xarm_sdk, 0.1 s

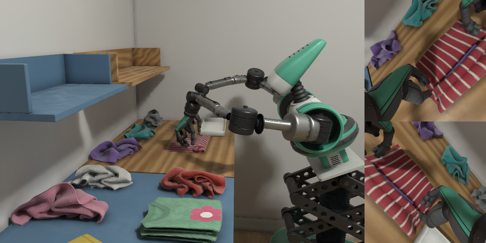R 634 -190 43, -33 -6 -94, 92 19 -34, 19, tips 15 30 124, 24 63 126, 7 65 125, -10 41 63, -21 40 56. L 637 26 41, -34 7 -94, -92 19 34, 14, tips 16 -33 124, 24 -62 126, 7 -63 125, -10 -41 62, -21 -40 57. Base. Camera 437 1544 511, 15 -96 -23, -99 -15 0
right.set_servo_cartesian([633.8, -189.7, 43.2, -160.3, -0.4, 101.6])
right.set_gripper_position(169)
right.move_thumb(15.0, 29.9, 123.9)
right.move_index(24.2, 63.1, 125.6)
right.move_middle(6.6, 64.8, 125.0)
right.move_ring(-9.9, 40.5, 62.9)
right.move_little(-21.2, 39.6, 56.4)
left.set_servo_cartesian([637.1, 25.9, 40.5, 159.9, 0.1, -101.5])
left.set_gripper_position(124)
left.move_thumb(15.7, -33.5, 124.3)
left.move_index(24.1, -61.7, 126.2)
left.move_middle(7.0, -63.3, 125.0)
left.move_ring(-9.8, -40.6, 62.0)
left.move_little(-21.5, -39.7, 56.8)
base.move(0.0, 0.0, 0.0)

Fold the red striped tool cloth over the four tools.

right.set_servo_cartesian([638.4, -189.1, 50.6, -161.3, -0.4, 101.6])
right.set_gripper_position(283)
right.move_thumb(14.7, 23.8, 124.2)
right.move_index(23.9, 70.5, 125.5)
right.move_middle(6.4, 70.7, 124.7)
right.move_ring(-10.0, 40.5, 64.1)
right.move_little(-20.7, 38.8, 58.5)
left.set_servo_cartesian([642.0, 25.4, 47.8, 161.4, 0.1, -101.5])
left.set_gripper_position(262)
left.move_thumb(14.9, -24.5, 124.7)
left.move_index(24.2, -69.6, 125.9)
left.move_middle(7.0, -69.8, 126.0)
left.move_ring(-9.8, -40.6, 66.0)
left.move_little(-21.4, -39.7, 58.8)
